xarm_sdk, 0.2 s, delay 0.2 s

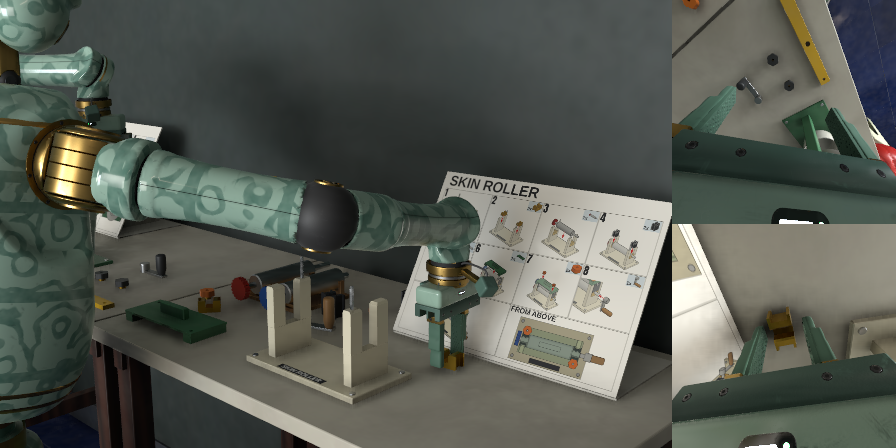R 554 -470 19, 0 0 -100, -100 -7 0, 44. L 400 298 233, 0 -1 -100, -71 70 -1, 110. Base. Camera -495 -1299 547, 68 70 -23, 71 -70 -1
right.set_servo_cartesian([553.8, -469.6, 19.0, 179.9, 0.0, -86.2])
right.set_gripper_position(340)
left.set_servo_cartesian([400.3, 297.9, 233.0, -179.5, -0.5, -134.8])
left.set_gripper_position(850)
base.move(0.0, 0.0, 0.0)

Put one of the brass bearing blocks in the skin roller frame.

right.set_servo_cartesian([554.0, -469.7, 18.9, 179.9, 0.0, -86.3])
right.set_gripper_position(102)
left.set_servo_cartesian([400.2, 297.9, 233.1, -179.5, -0.5, -134.8])
base.move(0.3, -0.2, 0.0)
